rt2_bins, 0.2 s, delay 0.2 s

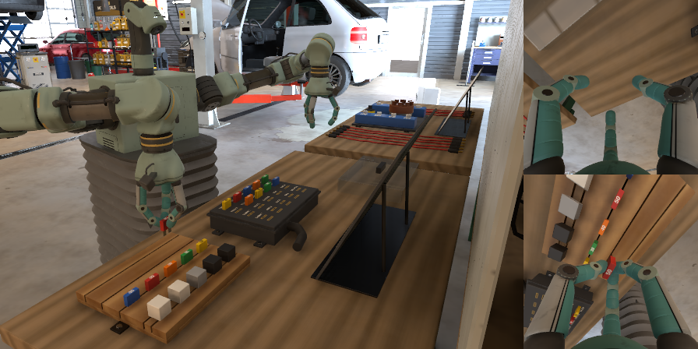R 498 -261 975, 1 0 -100, -97 -24 -1, 2, tips 0 -13 144, 7 5 144, -2 5 145. L 360 441 1041, 0 0 -100, 24 -97 0, 71, tips 0 43 146, 37 -22 146, -37 -22 146. Base. Camera 1135 -645 1334, -65 68 -34, 72 69 -1

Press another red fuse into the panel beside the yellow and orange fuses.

0 124 164 129 128 128 128 168 128 128 128 128 128 128 128 128 128 128 128 128 128 128 128 127 128 128 128 128 128 128 128 128 128 128 128 128
